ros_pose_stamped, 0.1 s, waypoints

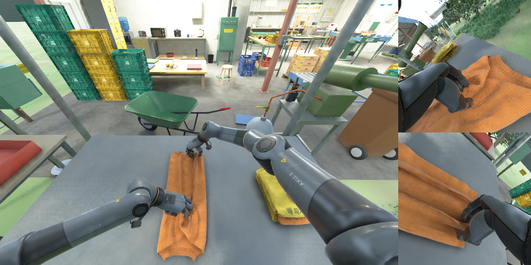R 640 21 30, -1 -13 -99, 14 98 -13, 28, tips 17 24 123, 26 69 124, 6 69 124, -15 69 121. L 321 78 41, 0 -13 -99, 0 99 -13, 29, tips 17 -24 123, 26 -69 125, 6 -69 125, -15 -69 121. Base. Head 0 42. Camera 134 0 671, 74 0 -67, 0 -100 0
right_pose: {position: {x: 0.6398, y: 0.0213, z: 0.0305}, orientation: {x: -0.073, y: -0.995, z: 0.066, w: 0.001}}
right_gripper: {position: 0.0283}
right_thumb: {thumb_x: 0.0171, thumb_y: 0.0242, thumb_z: 0.1232}
right_index: {index_x: 0.0255, index_y: 0.0691, index_z: 0.1244}
right_middle: {middle_x: 0.0056, middle_y: 0.0689, middle_z: 0.1245}
right_ring: {ring_x: -0.0146, ring_y: 0.0691, ring_z: 0.1211}
left_pose: {position: {x: 0.3210, y: 0.0783, z: 0.0412}, orientation: {x: 0.000, y: 0.998, z: -0.064, w: 0.000}}
left_gripper: {position: 0.0288}
left_thumb: {thumb_x: 0.0172, thumb_y: -0.0239, thumb_z: 0.1233}
left_index: {index_x: 0.0255, index_y: -0.0692, index_z: 0.1246}
left_middle: {middle_x: 0.0056, middle_y: -0.0693, middle_z: 0.1247}
left_ring: {ring_x: -0.0146, ring_y: -0.0694, ring_z: 0.1208}
base: {forward: 0.0000, left: 0.0000, turn_left: 0.000}
head: {pan: -0.001, tilt: 0.733}

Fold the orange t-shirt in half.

right_pose: {position: {x: 0.6392, y: 0.0257, z: 0.0294}, orientation: {x: -0.073, y: -0.996, z: 0.048, w: 0.000}}
right_gripper: {position: 0.0282}
right_thumb: {thumb_x: 0.0170, thumb_y: 0.0233, thumb_z: 0.1232}
right_index: {index_x: 0.0256, index_y: 0.0693, index_z: 0.1246}
right_middle: {middle_x: 0.0056, middle_y: 0.0692, middle_z: 0.1244}
right_ring: {ring_x: -0.0148, ring_y: 0.0686, ring_z: 0.1212}
left_pose: {position: {x: 0.3211, y: 0.0842, z: 0.0417}, orientation: {x: 0.000, y: 0.999, z: -0.046, w: 0.000}}
left_gripper: {position: 0.0287}
left_thumb: {thumb_x: 0.0169, thumb_y: -0.0235, thumb_z: 0.1231}
left_index: {index_x: 0.0253, index_y: -0.0695, index_z: 0.1246}
left_middle: {middle_x: 0.0056, middle_y: -0.0698, middle_z: 0.1248}
left_ring: {ring_x: -0.0147, ring_y: -0.0688, ring_z: 0.1208}
base: {forward: -0.0005, left: 0.0000, turn_left: 0.000}
